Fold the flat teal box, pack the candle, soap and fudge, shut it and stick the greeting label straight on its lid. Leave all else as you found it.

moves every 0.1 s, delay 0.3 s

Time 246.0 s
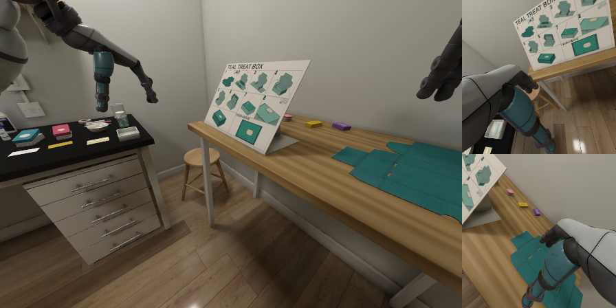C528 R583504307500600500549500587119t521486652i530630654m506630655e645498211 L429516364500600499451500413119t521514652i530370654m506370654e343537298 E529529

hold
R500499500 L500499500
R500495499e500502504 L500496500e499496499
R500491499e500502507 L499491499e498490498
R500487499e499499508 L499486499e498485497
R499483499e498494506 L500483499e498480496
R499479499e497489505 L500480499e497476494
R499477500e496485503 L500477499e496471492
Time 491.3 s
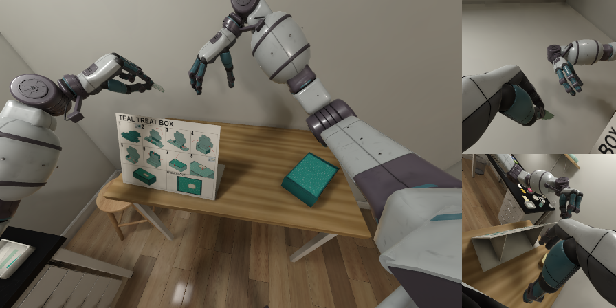C545 R488555396497600506407499462109t521493653i530623655m506623654e580567350 L428551386555555563454583468000t523450652i527435654m509444579e368592248 E476546

B476462513
B476460513
B475459513
B475459513
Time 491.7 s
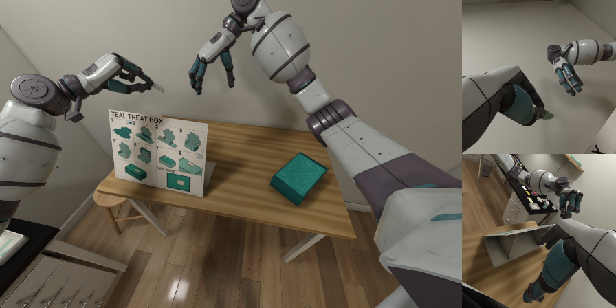C545 R488555396497600506407499462109t521493653i530623655m506623654e580567350 L428551386555555563454582468000t523450652i527435654m509444579e368592248 E476546

B474458514
B474457514
B473456515
B473456515
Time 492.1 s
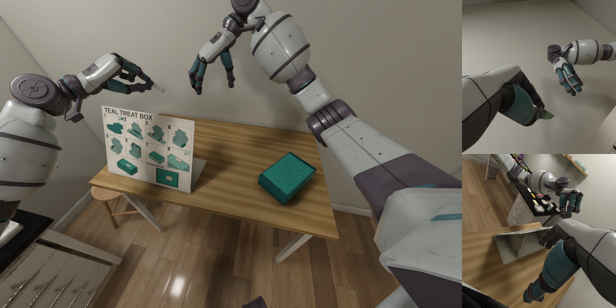C545 R488555396497600506407499462109t521493653i530623655m506623654e579567350 L428551386555555563454582468000t523450652i527435654m509444579e367592248 E476546

B473456515
B473456514
B472456514
B472456514
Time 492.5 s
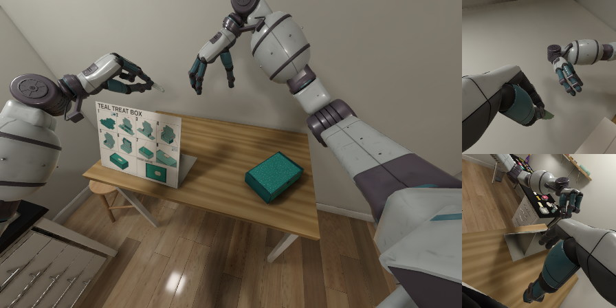C545 R488555396497600506407499462109t521493653i530623655m506623654e581567350 L428551387555555563454583468000t523450652i527435654m509444579e370593247 E476546

B473456515
B473456515
B473456514
B474457514
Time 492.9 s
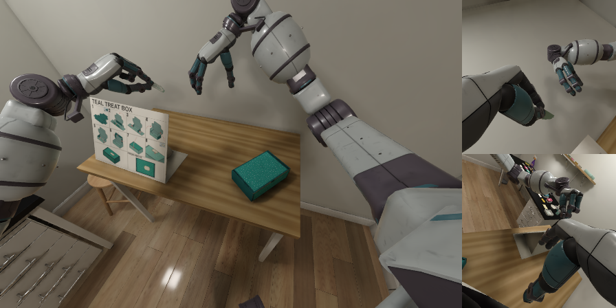C545 R488555396497600506407499462109t521493653i530623655m506623654e581567350 L428551387555555563454583468000t523450652i527435654m509444579e370593247 E476546

Lt506486495 B474458514
B475458514
B475459513
B476460513
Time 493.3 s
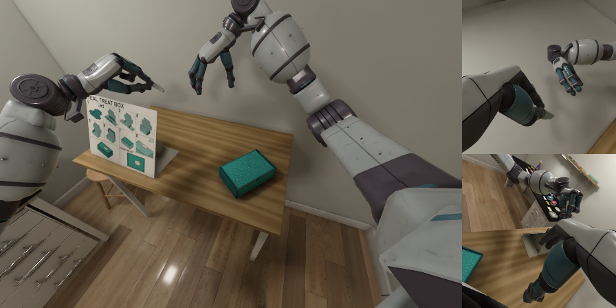C545 R488555396497600506407499462109t521493653i530623655m506623654e581567350 L428551387555555563454582468000t523450652i527435654m509444579e370592247 E476546

B476462512
B477463512
B478465512
B479466512
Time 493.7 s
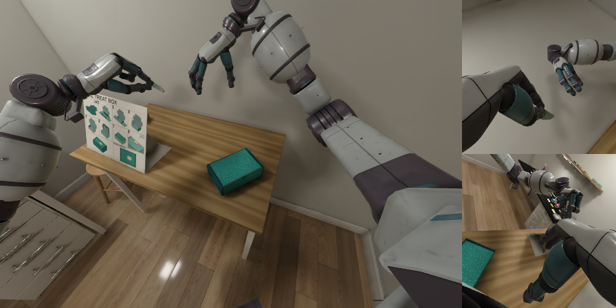C545 R488555396497600506407499462109t521493653i530623655m506623654e579567350 L428551386555555563454582468000t523450652i527435654m509444579e367592248 E476546

B479467511
B480469510
B482470509
B483472509
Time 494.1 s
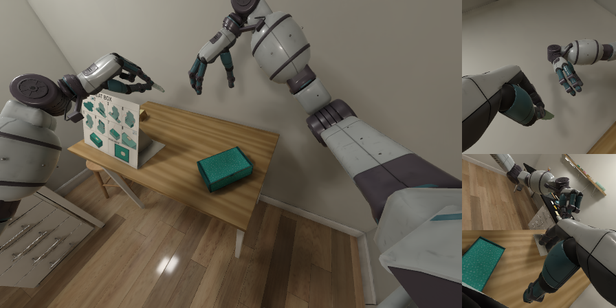C545 R488555396497600506407499462109t521493653i530623655m506623654e580567350 L428551387555555563454583468000t523450652i527435654m509444579e368592248 E476546

B484474508
B485477508
B486478507
B488480507
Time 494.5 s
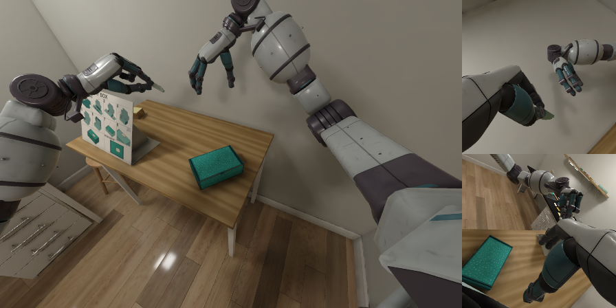C545 R488555396497600506407499462109t521493653i530623655m506623654e580567350 L428551387555555563454582468000t523450652i527435654m509444579e369593247 E476546

B489482506
B490485505
B491487504
B493489504
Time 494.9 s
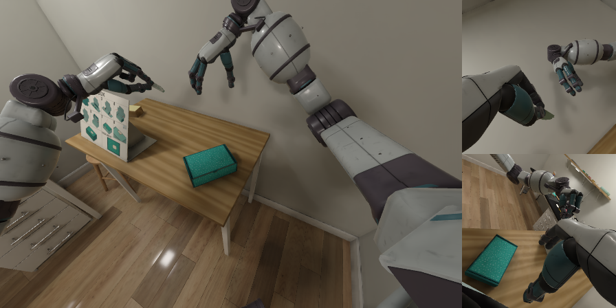C545 R488555397497600506407499462109t521493653i530623655m506623654e580567350 L428551387555555563454582468000t523450652i527435654m509444579e368593248 E476546

B495491503
B496493502
hold
B499498501
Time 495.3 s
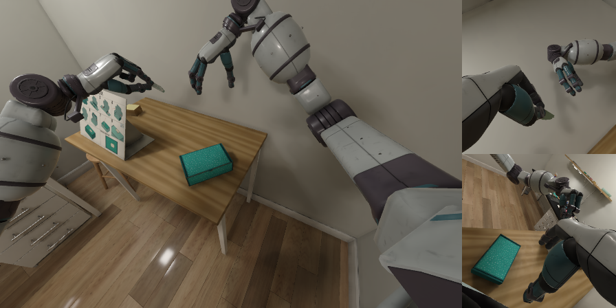C545 R488555397497600506407499462109t521493653i530623655m506623654e580567350 L428551387555555563454582468000t523450652i527435654m509444579e368593248 E476546

hold
hold
hold
hold
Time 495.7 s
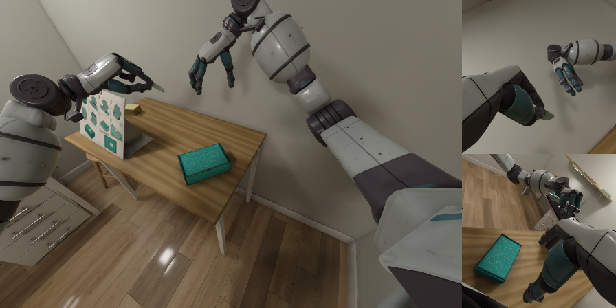C545 R488555396497600506407499462109t521493653i530623655m506623654e580567350 L428551387555555563454582468000t523450652i527435654m509444579e368592248 E476546

R501509499 L506509497
R501519498 L513519493500501500500
R501531497 L520531489501502500500
R501535497 L524536488501503500500
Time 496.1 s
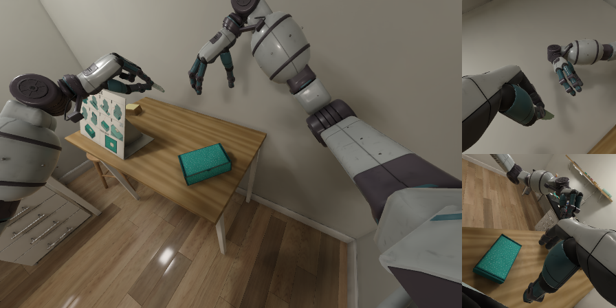C545 R488555396497600506407499462109t521493653i530623655m506623654e580567350 L428551386555555563454582468000t523450652i527435654m509444579e368593248 E476546

R501539496 L526540487501503500500e511526485
R501539496501500500500 L526540487e511524485
R501539496 L526539486501503499500e512524485
R502539496 L526539485e514526486
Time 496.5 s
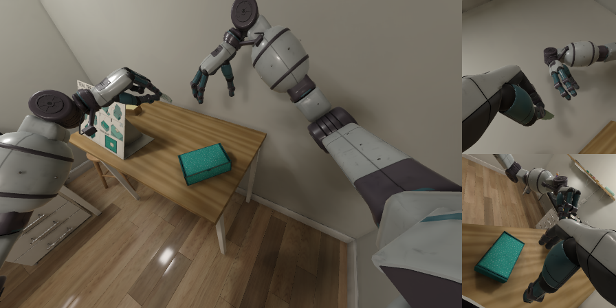C545 R488568395497600506407499462109t521493653i530623655m506623654e584575346 L436563382556555562453583470000t523450652i527435654m509444579e372603243 E476546

R502539496 L526539486500503500500e515525486
R502539496 L526540487500503500500e516524486
R501538496 L526539487501503500500
R501539496 L525540486501503500500
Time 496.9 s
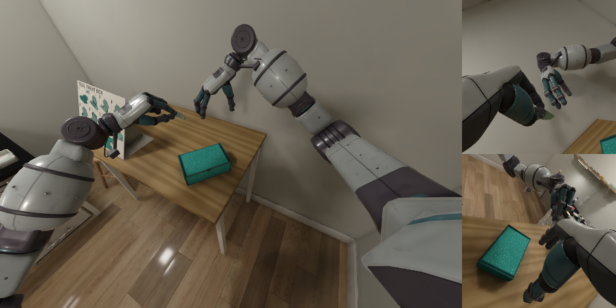C545 R488583394497600507407500462109t521493653i530623655m506623654e588583342 L447579376559554561452583472000t523450652i527435654m509444579e377613236 E476546

R501539496501500501500 L524538487
R501538496 L522535488500502500500
R501533496 L518530491500502500500e513515490
R501525498 L514525493e510511492
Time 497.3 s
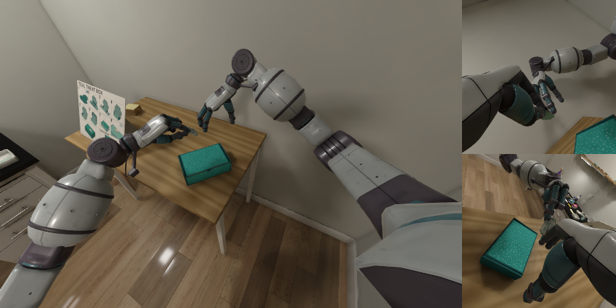C545 R489599392497600507407500462109t521493653i530623655m506623654e591590337 L457595371561553559451584475000t523450652i527435654m509444579e384622231 E476546

R501514499 L511522494500501500500e509510493
L510521494500501500500e511510493
L509518495501501500500e509509495
L507513497e507506496
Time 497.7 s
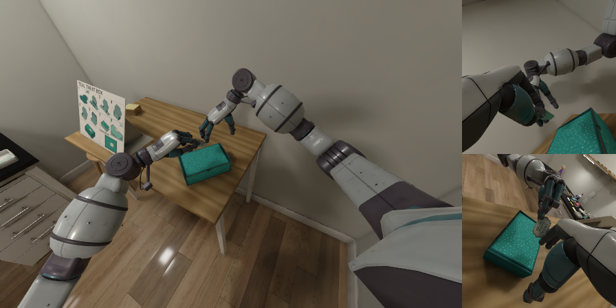C545 R489612391496600508407500462109t521493653i530623655m506623654e593595334 L464607367562553558451584476000t523450652i527435654m509444579e389628227 E476546

L504509498500501500500
hold
hold
hold
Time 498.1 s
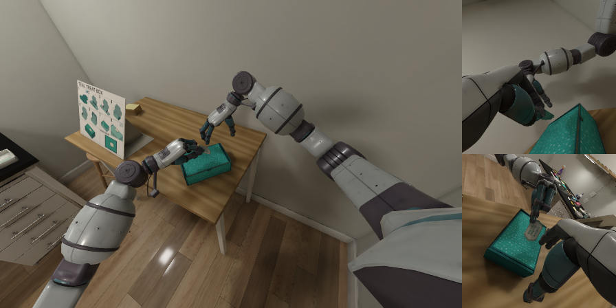C545 R489612391496600508407500462109t521493653i530623655m506623654e593595334 L468614365563552558451584477000t523450652i527435654m509444579e392631225 E476546

hold
L499501500500503500500
L497503499500506500500
L496506499500508500500
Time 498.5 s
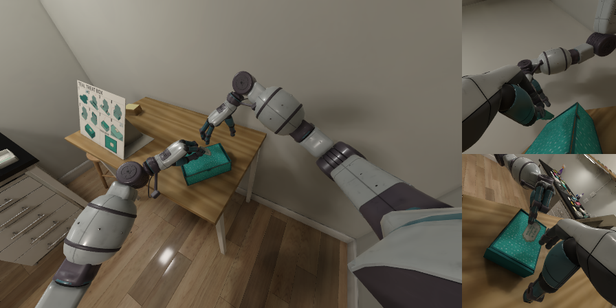C545 R489612391496600508407500462109t521493653i530623655m506623654e593595334 L468614365563553557450584477000t523450652i527435654m509444579e392631225 E476546

L496508499500507501500
L497509499499505502500
L497508499498502504500
L497508499497501507500
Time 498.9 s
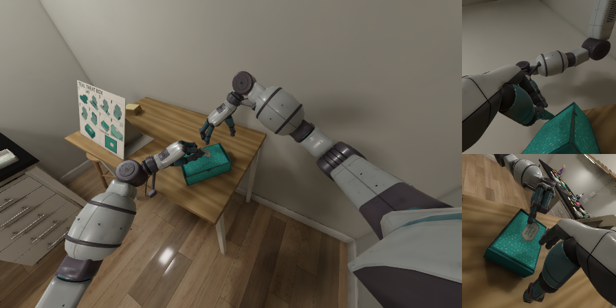C545 R489612391496600508407500462109t521493653i530623655m506623654e594595334 L467616364568553551448584482000t523450652i527435654m509444579e393631228 E476546

L497506499497500510500
L499505499496500512500
L500502500496500512500
L500501500496500510500e480479508
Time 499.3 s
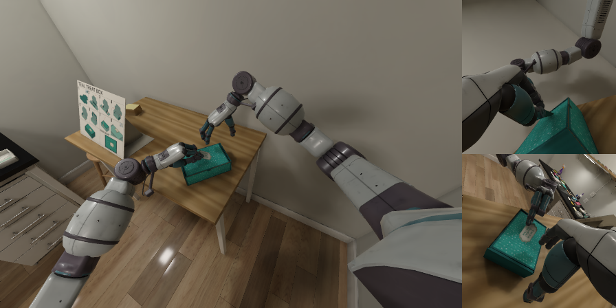C545 R489612391496600508407500462109t521493653i530623655m506623654e593595334 L466620364564560548441578481000t523450652i527435654m509444579e389627229 E476546

L500501500497500508500
hold
hold
hold
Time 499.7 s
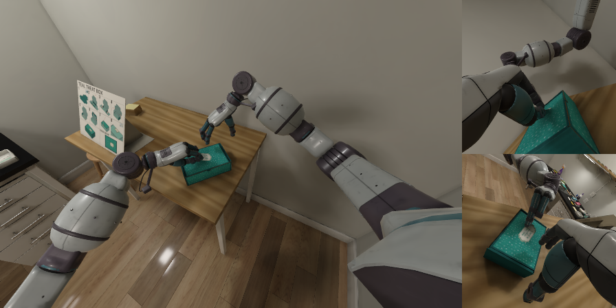C545 R489612391496600508407500462109t521493653i530623655m506623654e593595334 L465621364554571545430568477000t523450652i527435654m509444579e382620232 E476546

R500500500
hold
L500500500500500499500
L500499500501500497500
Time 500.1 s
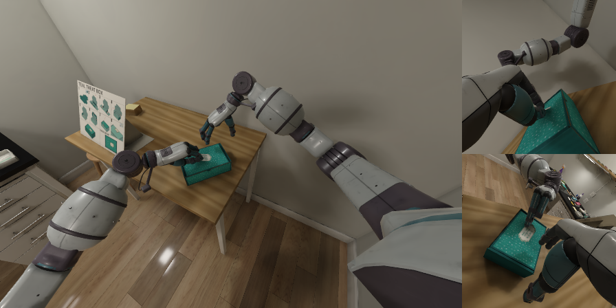C545 R489612391496600508407500462109t521493653i530623655m506623654e593595334 L465621363554572545430567477000t523450652i527435654m509444579e381619232 E476546

L500499500503500493500
L499499500504500490500
L500499500504500489500
L501496501503500488500
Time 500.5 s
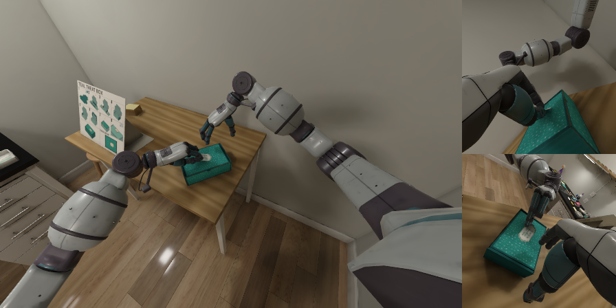C545 R489612391496600508407500462109t521493653i530623655m506623654e593595334 L465620364557568546433571478000t523450652i527435654m509444579e383621231 E476546

L503494501503499490500
L504493501503497492500
L503493500502495495500
L503497499501493497500e501505489
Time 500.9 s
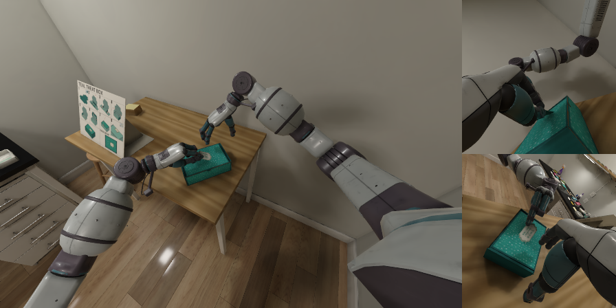C545 R489612391496600508407500462109t521493653i530623655m506623654e594595334 L466619364566557549444581481000t523450652i527435654m509444579e391629229 E476546

L501500499500493500500
L499506498499496503500
L498507498498499506500
L497507499496500509500
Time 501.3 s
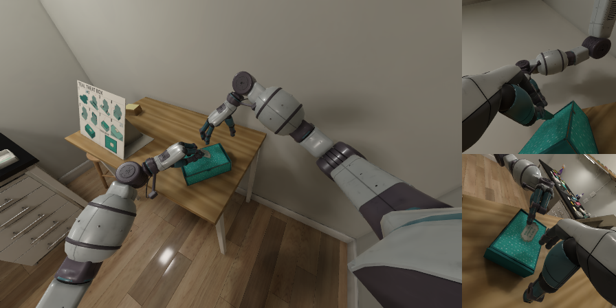C545 R489612391496600508407500462109t521493653i530623655m506623654e593595334 L467617364564553555450584478000t523450652i527435654m509444579e392631225 E476546

L498505499495500510500
L499503500495500511500
L501502499496500510500
L500501500496500509500
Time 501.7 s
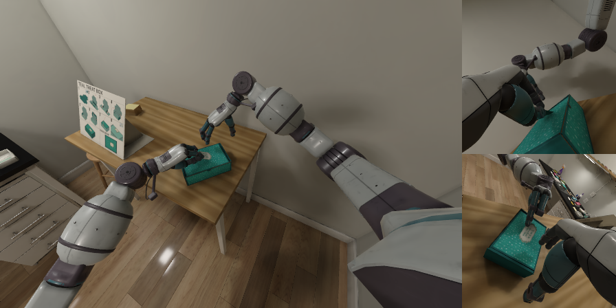C545 R489612391496600508407500462109t521493653i530623655m506623654e594595333 L466620363557562553441577474000t523450652i527435654m509444579e385626225 E476546

L500501499497500506500
hold
hold
hold
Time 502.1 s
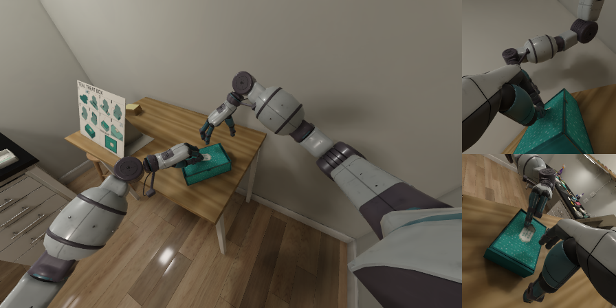C545 R489612391496600508407500462109t521493653i530623655m506623654e593595334 L465621363549572550432567470000t523450652i527435654m509444579e379618229 E476546

R501503493499500500500
R503506485497500500500
R505509477495500500500
R506510473494500500500
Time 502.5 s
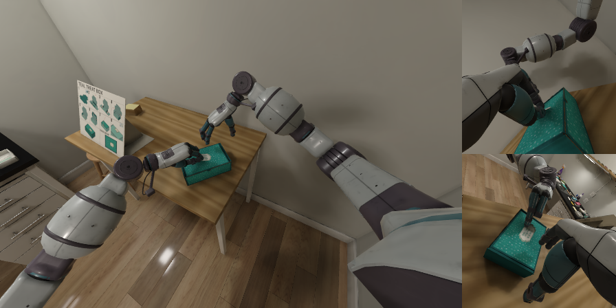C545 R489612390496600508407500462109t521493653i530623655m506623654e594595333 L465621363549572550432567470000t523450652i527435654m509444579e379618229 E476546

R504513474494500499500
R502515479
R500514487498499500500
R499513493
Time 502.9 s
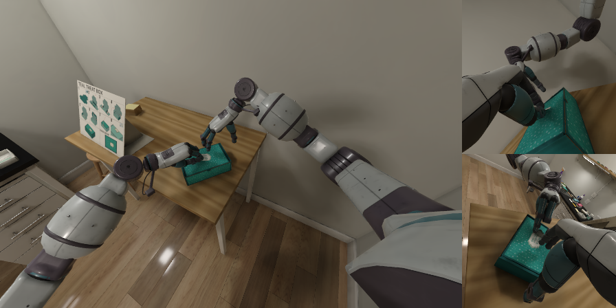C545 R491617379497600500407497463109t521493653i530623655m506623654e598599329 L465621363549572550432567470000t523450652i527435654m509444579e378618229 E476546

R499512497
R500512499
R500509500
R500509500
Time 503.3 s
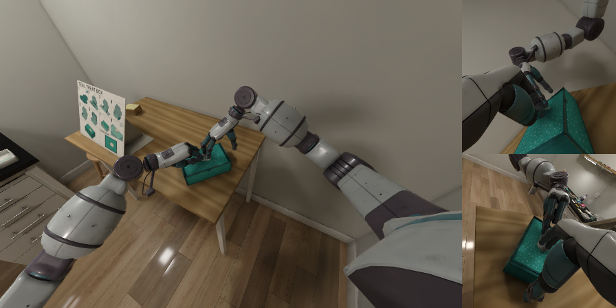C545 R491622376496600499408496462109t521493653i530623655m506623654e599601327 L465621363549572550432567470000t523450652i527435654m509444579e379618229 E476546

R500509501
hold
Rm500500502
hold
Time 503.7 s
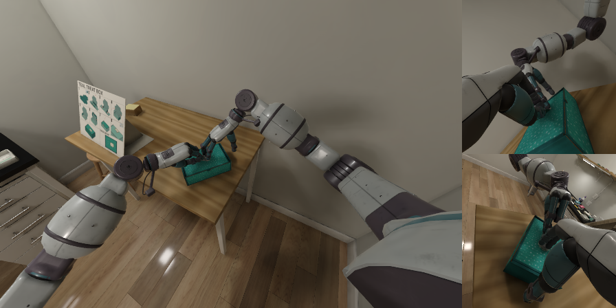C545 R491623377494600499408494462110t521493653i530623655m506624653e600602326 L465621363549572550432567470000t523450652i527435654m509444579e378618229 E476546

hold
L500500501t503493498i500508497
Rm500499502 L501499502t501500500i500501500
L501498502t500501500i500499500
Rm500500502
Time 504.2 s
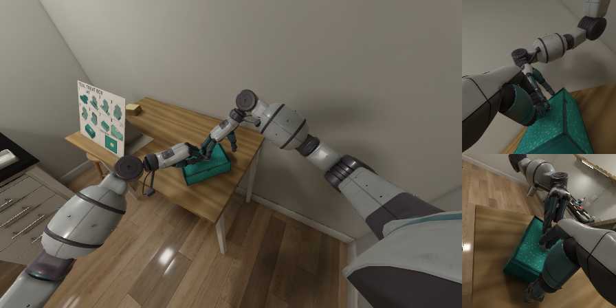C545 R491623377493600499408493462110t521493653i530623655m506623654e600603326 L465621363549572550432567470000t523450652i527435654m509444579e378618229 E476546

Lt500501500i500499500
L499500501t500501500i500499500
Lt500505500i500494500m500500501
Rm499500502 Lt500508500i499493500m500501506
